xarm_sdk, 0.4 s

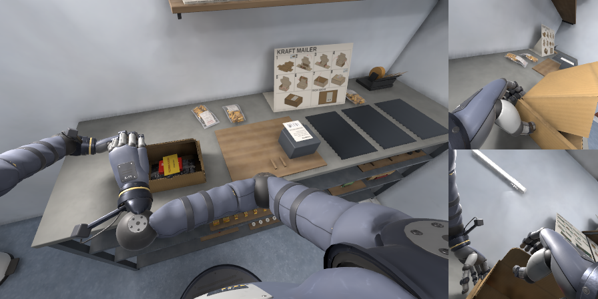R 483 145 1056, 86 7 -51, 51 5 86, 41, tips 15 19 124, 21 75 125, 4 75 125, -13 75 122, -28 77 109. L 608 184 895, -50 -65 -57, -79 61 0, 63, tips 15 -8 125, 21 -86 126, 4 -86 125, -12 -86 122, -28 -88 109. Base. Head -16 50. Camera 124 -21 1422, 62 -17 -77, -27 -96 0
right.set_servo_cartesian([482.9, 144.6, 1055.7, 120.8, 0.3, 95.0])
right.set_gripper_position(364)
right.move_thumb(15.3, 19.0, 124.2)
right.move_index(20.9, 75.2, 125.2)
right.move_middle(4.4, 75.1, 124.9)
right.move_ring(-13.0, 75.1, 121.8)
right.move_little(-27.7, 77.5, 109.0)
left.set_servo_cartesian([608.1, 183.9, 894.8, 179.6, -55.0, -127.3])
left.set_gripper_position(560)
left.move_thumb(15.1, -7.6, 124.5)
left.move_index(21.0, -86.1, 125.8)
left.move_middle(3.7, -85.8, 125.4)
left.move_ring(-12.1, -85.6, 121.8)
left.move_little(-27.7, -88.2, 108.9)
base.move(0.0, 0.0, 0.0)
head.move(-15.6, 50.1)

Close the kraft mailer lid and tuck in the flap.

right.set_servo_cartesian([482.6, 144.9, 1056.0, 120.8, 0.3, 95.0])
right.set_gripper_position(240)
right.move_thumb(15.4, 27.0, 124.3)
right.move_index(20.9, 68.1, 125.1)
right.move_middle(4.4, 68.1, 124.9)
right.move_ring(-13.0, 65.2, 121.8)
right.move_little(-27.8, 67.5, 109.0)
left.set_servo_cartesian([607.9, 184.0, 894.8, 179.7, -55.1, -127.4])
left.set_gripper_position(558)
left.move_thumb(15.1, -7.7, 124.5)
left.move_index(21.1, -85.9, 125.8)
left.move_middle(3.7, -85.9, 125.4)
left.move_ring(-12.1, -85.4, 121.8)
left.move_little(-27.8, -87.6, 108.8)
base.move(-0.1, 0.0, 0.0)
head.move(-15.5, 50.2)
